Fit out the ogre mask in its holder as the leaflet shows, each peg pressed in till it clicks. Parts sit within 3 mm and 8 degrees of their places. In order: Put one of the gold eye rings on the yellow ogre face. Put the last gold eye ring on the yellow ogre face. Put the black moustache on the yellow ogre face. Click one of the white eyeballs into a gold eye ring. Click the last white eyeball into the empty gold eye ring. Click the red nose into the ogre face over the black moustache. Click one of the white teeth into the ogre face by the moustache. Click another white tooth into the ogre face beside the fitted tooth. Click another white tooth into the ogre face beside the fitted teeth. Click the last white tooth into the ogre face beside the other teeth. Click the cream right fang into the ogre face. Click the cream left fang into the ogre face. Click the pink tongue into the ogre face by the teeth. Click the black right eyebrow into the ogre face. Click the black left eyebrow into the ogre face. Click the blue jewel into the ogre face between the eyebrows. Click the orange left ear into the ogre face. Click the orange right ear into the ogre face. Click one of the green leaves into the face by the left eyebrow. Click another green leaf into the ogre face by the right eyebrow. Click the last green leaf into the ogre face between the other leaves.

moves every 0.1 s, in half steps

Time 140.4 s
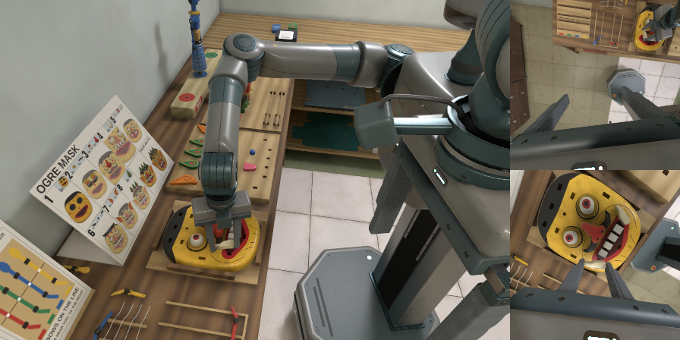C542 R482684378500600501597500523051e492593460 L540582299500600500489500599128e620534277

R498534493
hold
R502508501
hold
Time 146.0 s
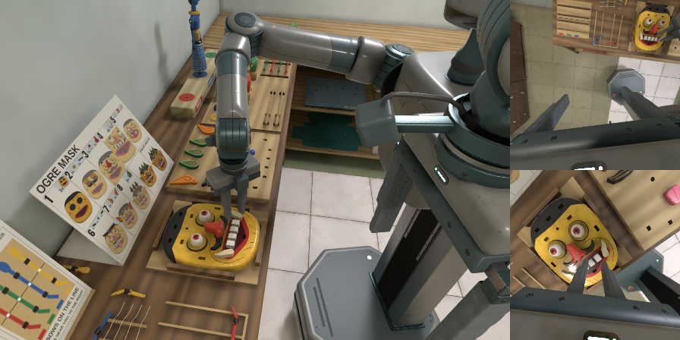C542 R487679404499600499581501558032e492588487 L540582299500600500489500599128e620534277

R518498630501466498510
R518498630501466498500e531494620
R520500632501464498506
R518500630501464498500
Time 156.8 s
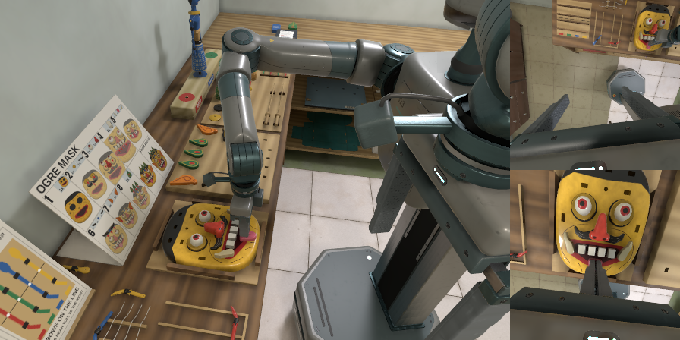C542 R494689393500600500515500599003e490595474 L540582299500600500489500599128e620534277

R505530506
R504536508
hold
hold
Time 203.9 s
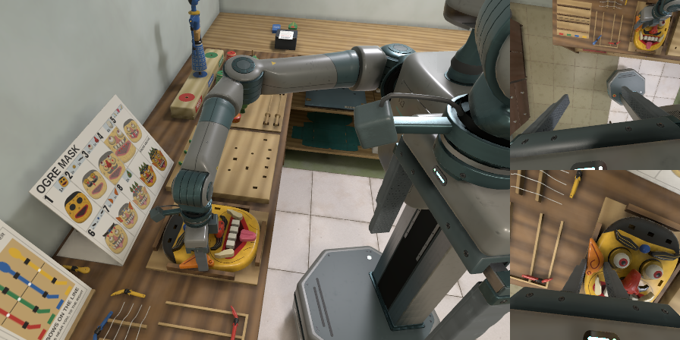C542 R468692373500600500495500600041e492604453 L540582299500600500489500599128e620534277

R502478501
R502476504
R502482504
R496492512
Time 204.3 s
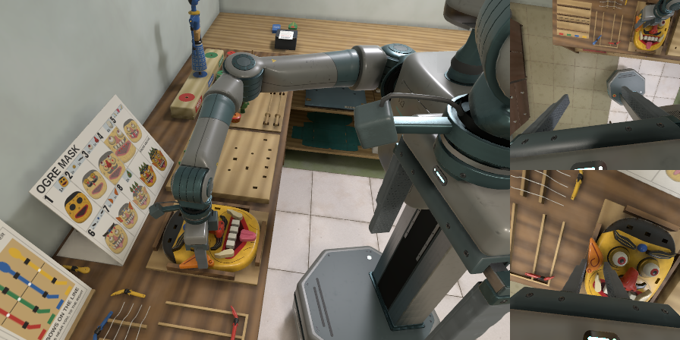C542 R469689374500600500495500600041e492602453 L540582299500600500489500599128e620534277

R491496515
R491498515
hold
hold
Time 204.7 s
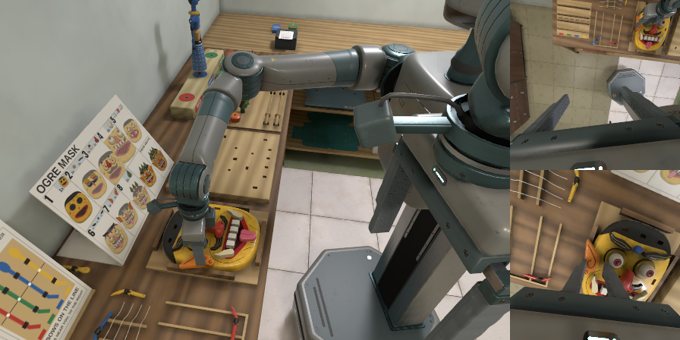C542 R467689375500600500495500600041e492602455 L540582299500600500489500599128e620534277

R502498501500500500465
hold
hold
R502498504
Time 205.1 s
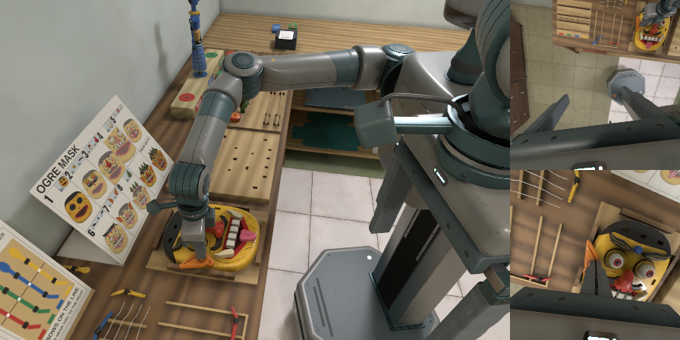C542 R467689375501600500495500600002e492602455 L540582299500600500489500599128e620534277

R502500504
R502504504
R503510502
R505524504
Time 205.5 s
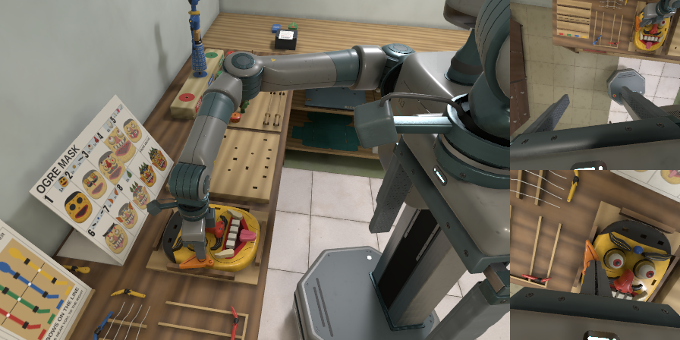C542 R467689376501600500495500600002e492603455 L540582299500600500489500599128e620534277

R505536506
R505540506
hold
hold
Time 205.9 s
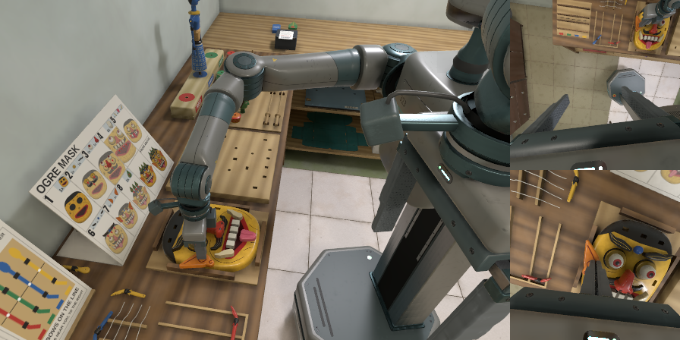C542 R467690376500600499495501600002e492603455 L541582300500600500489500599128e620533277

hold
hold
R504504511501502498500e500492503
R502472520501506498500e499470514
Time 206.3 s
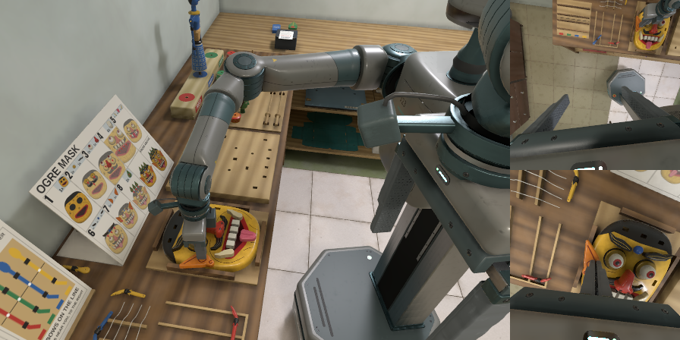C542 R467690376500600499495501600002e492603455 L541582299500600500489500599128e620534277

R500450543501508498500e495462539
R499434567499510502505e493454565
R498442597499508502500
R498460620500508500510
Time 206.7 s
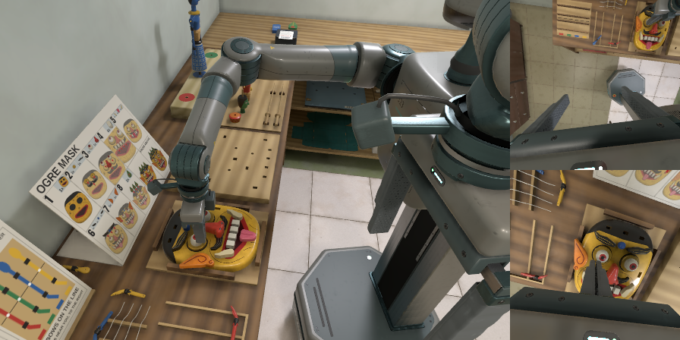C542 R466682386500600500501500600002e491596466 L540582300500600500489500599128e620534277

R494478632501508498500
R493490636501510498517
R493496639501510498500
R495498640500508500507
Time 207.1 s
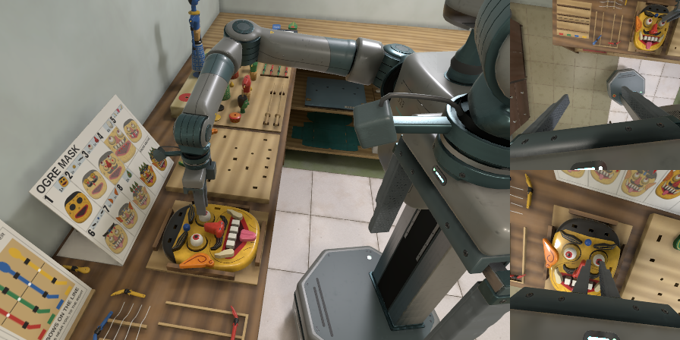C542 R465679408500600500506500600019e491593488 L540582299500600500489500599128e620534277

R495498640500508500500e523492614
R496498639500508500508
R495498638501510498500
R495500638501508498507
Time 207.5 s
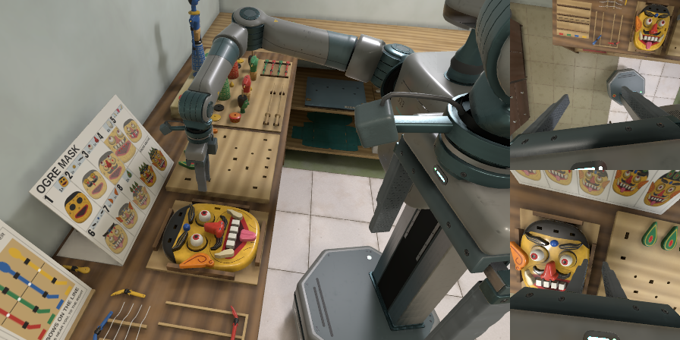C542 R463679429499600499510501599034e496592509 L540582300500600500489500599128e620534277

R493500639501508498500
R493498639500508500507
R493498639500510500500e551500595
R493498639500510500500
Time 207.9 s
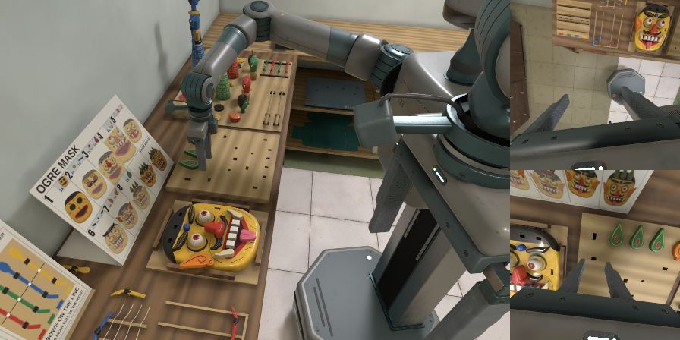C542 R461679456500600499516501599048e504593528 L540582300500600500489500599128e620534277

R493498639501510498500
R495498638503508500500
R495500638503508500500
R495502638502508501503e559510571
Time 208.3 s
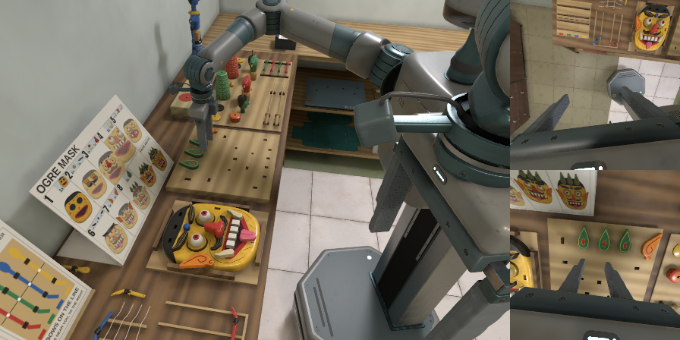C542 R460679480500600500521500598048e515594543 L540582300500600500489500599128e620534277

R495508638500510500500e558512565
R496516636500508500500e556514558
R496528629500508500500e547518547
R495538618502508501500
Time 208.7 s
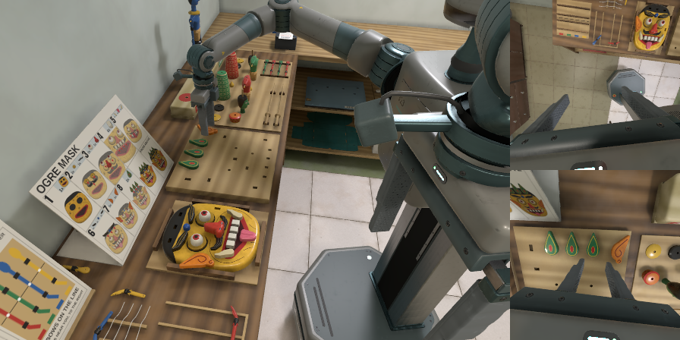C542 R458681503500600499526501597051e525596554 L540582300500600500489500599128e620534277

R496544593502510501500
R497546569502510501500
R499540540502508501500
R501530521503508500500
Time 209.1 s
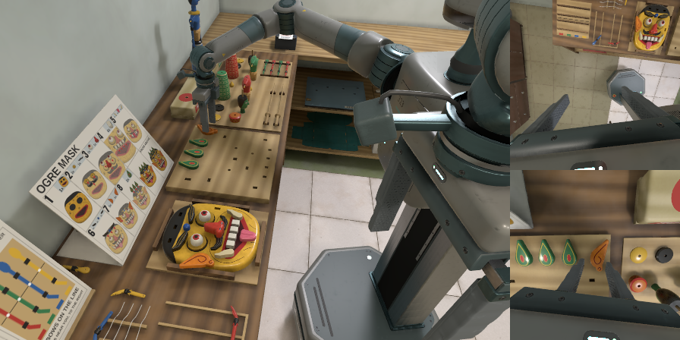C542 R457689517500600499531501595051e529600558 L540582300500600500489500599128e620534277

R501516506
hold
hold
hold
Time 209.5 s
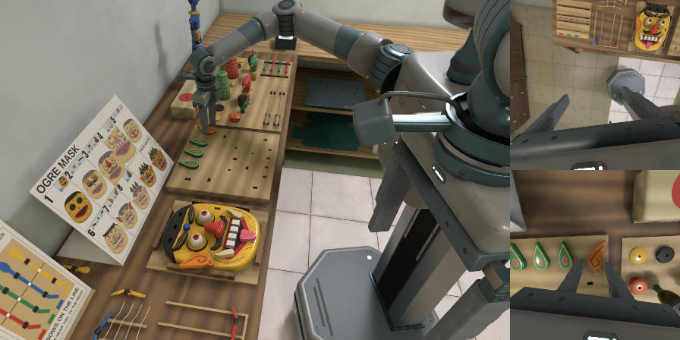C542 R457692518500600500533500594051e528601558 L540582300500600500489500599128e620534277

hold
R502498501
hold
R501498498
R501498498
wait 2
R503508500
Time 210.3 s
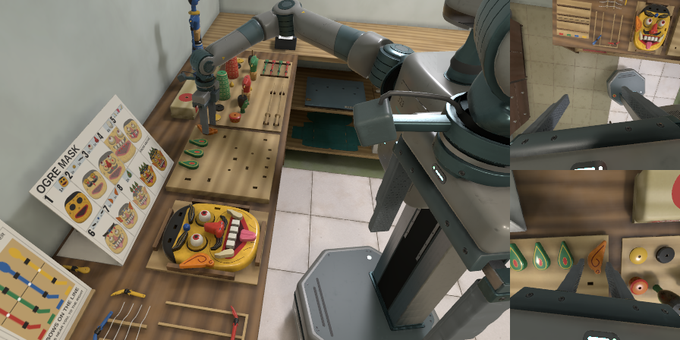C542 R457692518500600500533500594051e528601558 L540582300500600500489500599128e620534277

R504516498499502502492
R504520498
R503516500
R502508501500500500500
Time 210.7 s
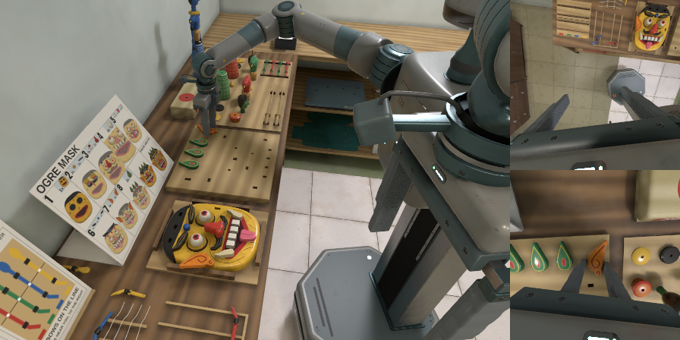C542 R457695517500600500534500594043e528602558 L540582300500600500489500599128e620534277

hold
hold
R501500498500500500495
hold
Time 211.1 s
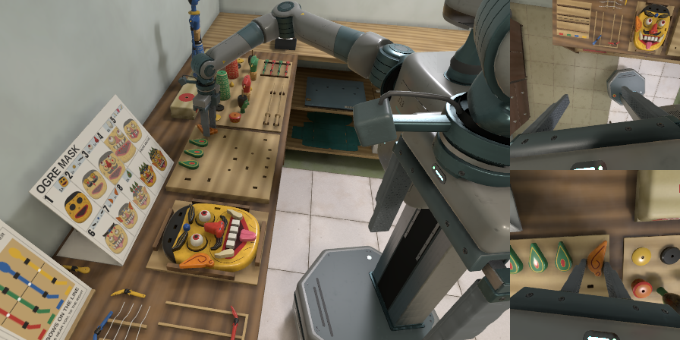C542 R457695518500600500534500594039e528602558 L540582300500600500489500599128e620534277

hold
hold
R503500500500500500490
R503500500500500500490
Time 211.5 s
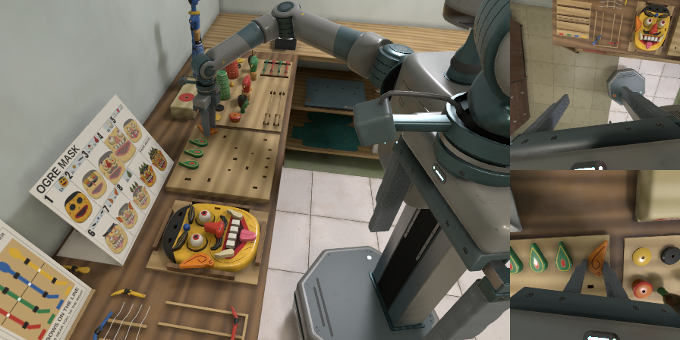C542 R457696517500600500534500594038e528603558 L540582300500600500489500599128e620534277

R503500500500500500490
R503500500500500500490
R503500500500500500490
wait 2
R503488500
R503474500
R502452497
R503436490
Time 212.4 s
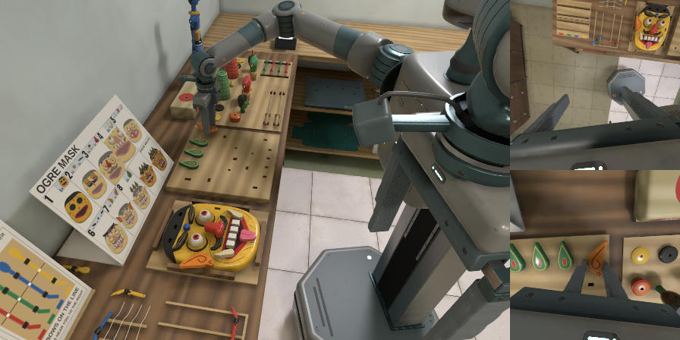C542 R457692517500600500534500594037e529601558 L540582300500600500489500599128e620534277

R508424463e493466492
R513424431e482460481
R518434402
R521448385
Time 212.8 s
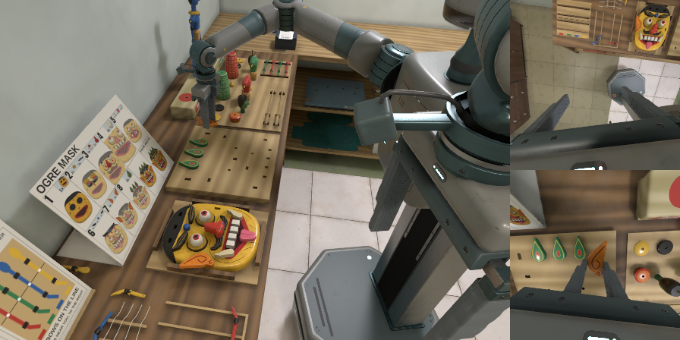C542 R459681510499600500534500594037e527595556 L540582300500600500489500599128e620534277

R524464374
R525478370
R525490370e446486443
R525496370e443486436
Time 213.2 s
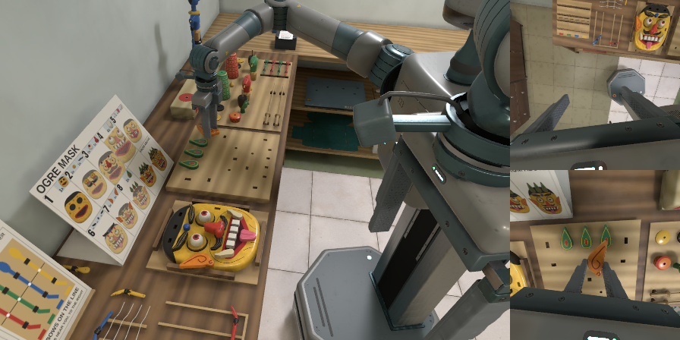C542 R463675486500600501534499594037e519592548 L540582300500600500489500599128e620534277

R525498370e443486430
R526498368e440490421
R526498368e442490418
R526498368
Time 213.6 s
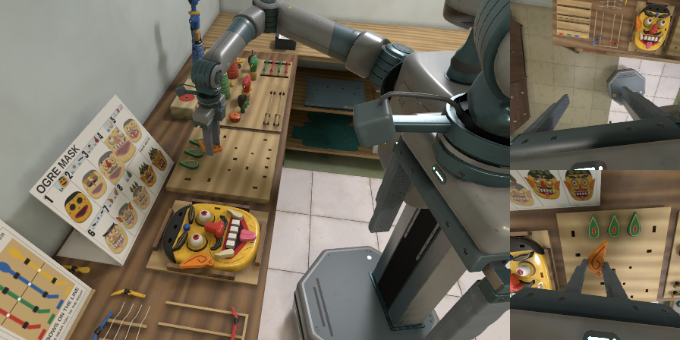C542 R467675463500600501534499594037e509590535 L540582300500600500489500599128e620534277

R525498370
R524498372
R524500372
R524506372e455500394
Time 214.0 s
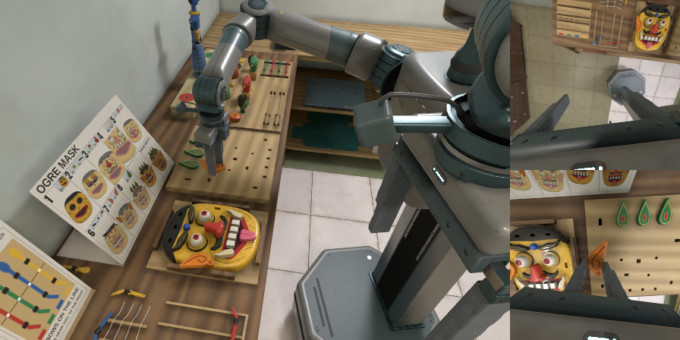C542 R471675443500600501534499594037e500589518 L540582300500600500489500599128e620534277

R522518380e460506395
R521534395
R515550428
R508558463497498500500
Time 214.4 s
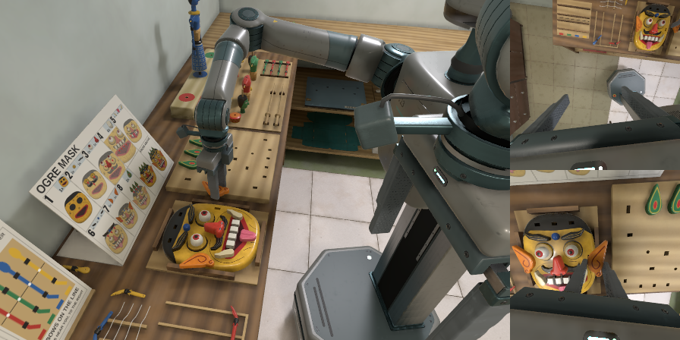C542 R475681421500600501534499594037e494591501 L540582299500600500489500599128e620534277

R505550491
R502536501
hold
R502506501
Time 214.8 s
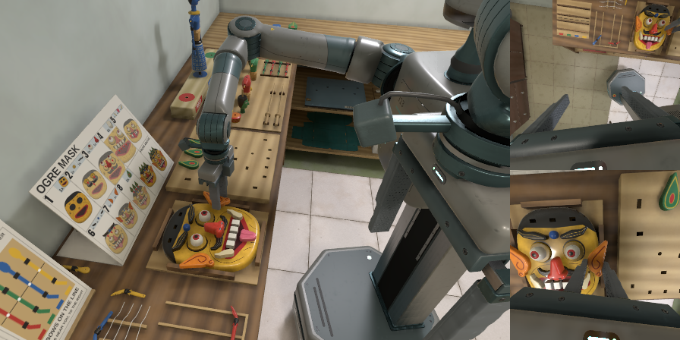C542 R475688420500600500534500594037e493596500 L540582300500600500489500599128e620534277

hold
hold
hold
R502502501
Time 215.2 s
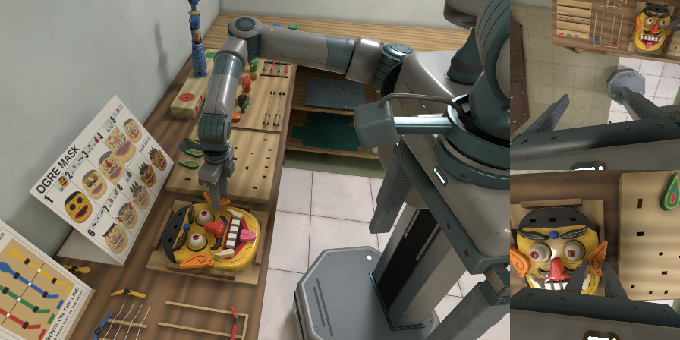C542 R475688420500600500534500594037e493596500 L540582299500600500489500599128e620534277

R502506501
R502510501
R502510501
hold
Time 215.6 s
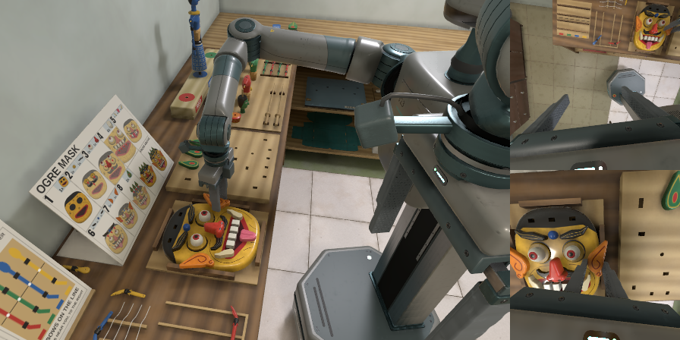C542 R475689420500600500534500594037e493597499 L540582299500600500489500599128e620534277

R503506502500502500500
hold
hold
R503504502500500500500
hold
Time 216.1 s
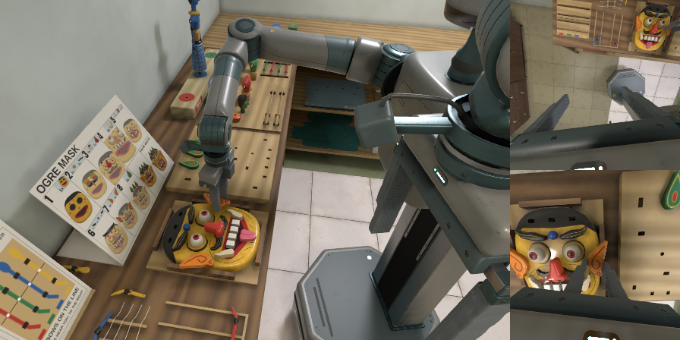C542 R475689420500600500534500594037e493597499 L540582299500600500489500599128e620534277

hold
R502504501
R500502500
R503502500
R504502501
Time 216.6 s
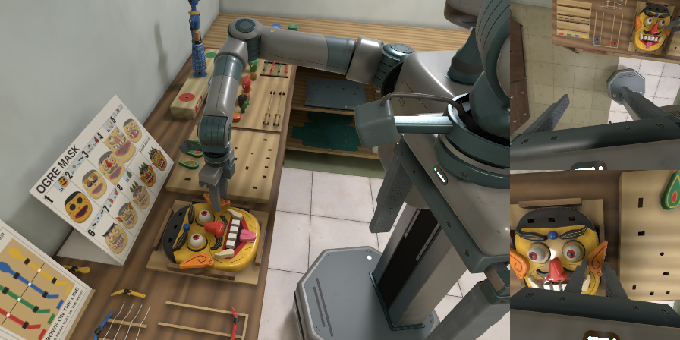C542 R475689420500600500534500594037e493597499 L540582299500600500489500599128e620534277

R503502502
R504502505
R502502504
R500502503
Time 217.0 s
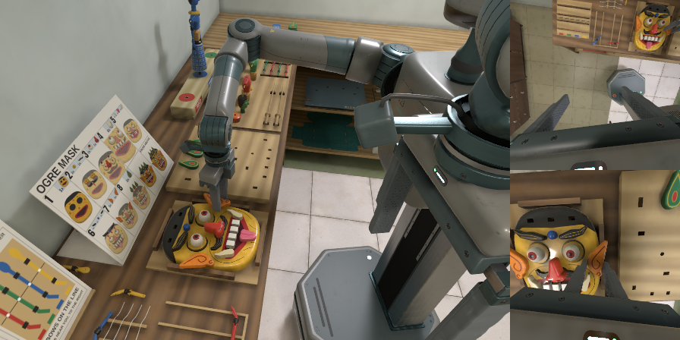C542 R475690420500600500534500594037e493597500 L540582299500600500489500599128e620534277

hold
R502502501
hold
hold
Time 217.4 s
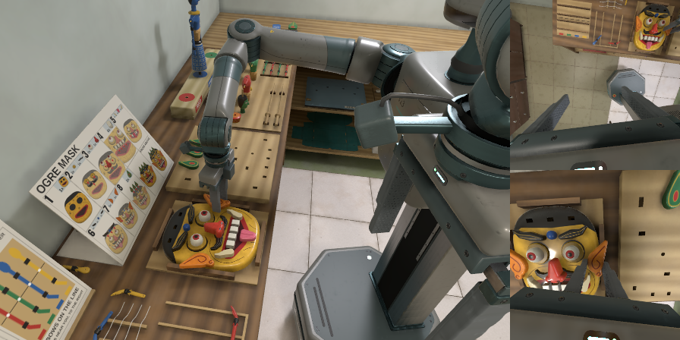C542 R475690420500600500534500594037e493598499 L540582299500600500489500599128e620534277

hold
R502498501
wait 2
R502502501
R502506501
R502508501
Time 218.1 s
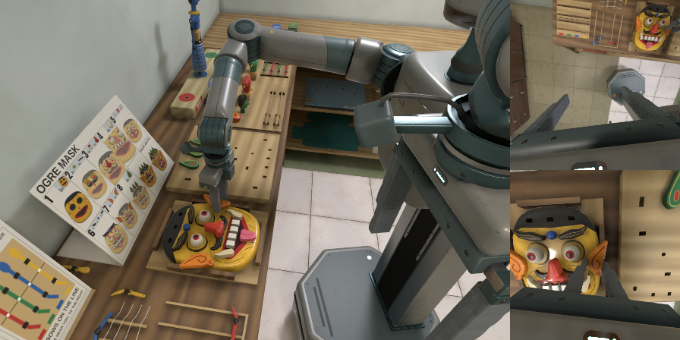C542 R475691420500600500534500594037e493598499 L540582299500600500489500599128e620534277

R502504501500500500510
R502502501500500500504
hold
hold
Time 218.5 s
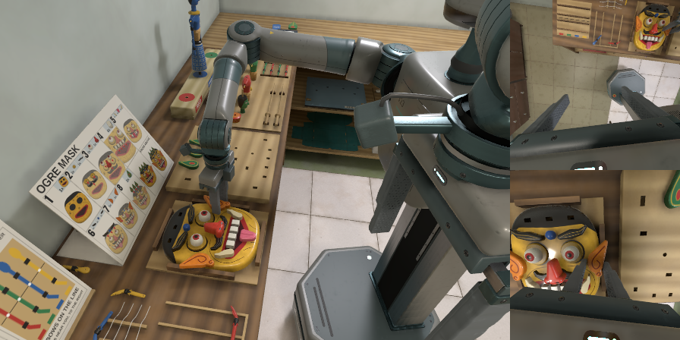C542 R475692420500600500534500594041e493599499 L540582299500600500489500599128e620534277

R502496501
R502488501
R502480501
R502478504
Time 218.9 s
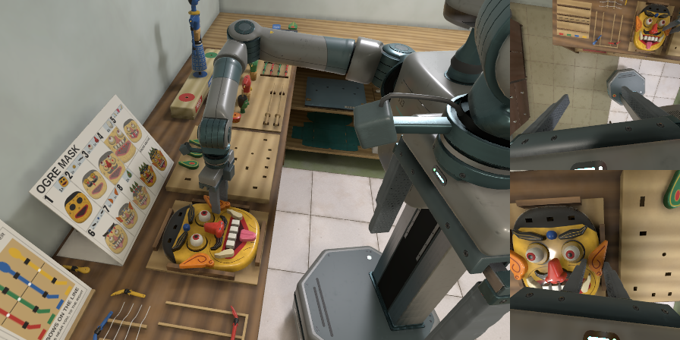C542 R475690420500600500534500594041e493598499 L540582299500600500489500599128e620534277

R500482503
R494490498
R488496493
R488500493
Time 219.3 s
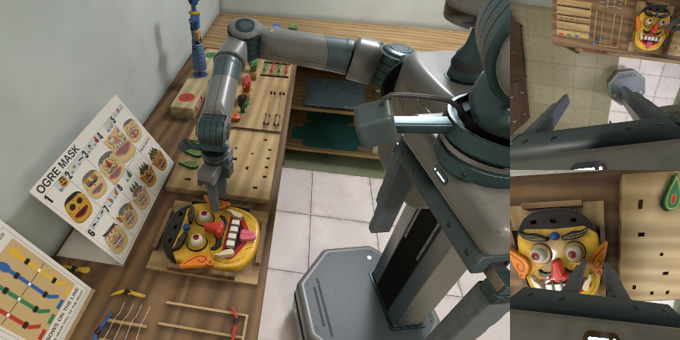C542 R474688419500600500534500594041e493597499 L540582299500600500489500599128e620534277

hold
hold
R502498501500500500465
hold
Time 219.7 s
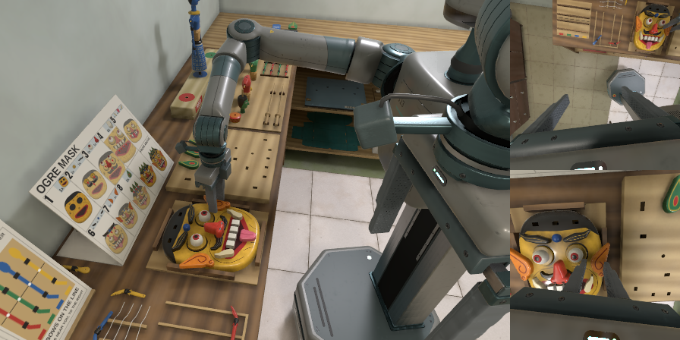C542 R473689418500600500534500594027e493597498 L540582299500600500489500599128e620534277

hold
hold
R503500502
R503504502
R502510504e500502500
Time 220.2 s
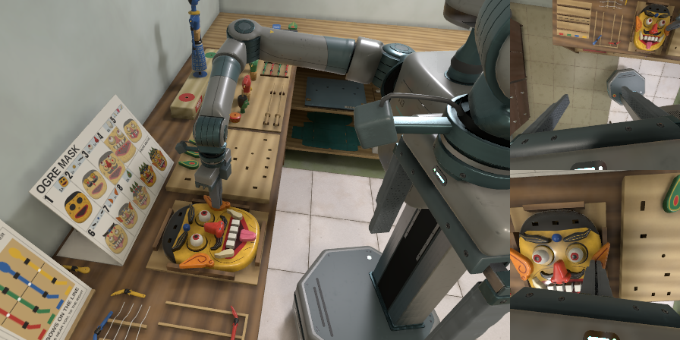C542 R473689418500600500534500594003e492597498 L540582299500600500489500599128e620534277

R504524505e498512496
R505534506e498518496
R505536506
R505536506
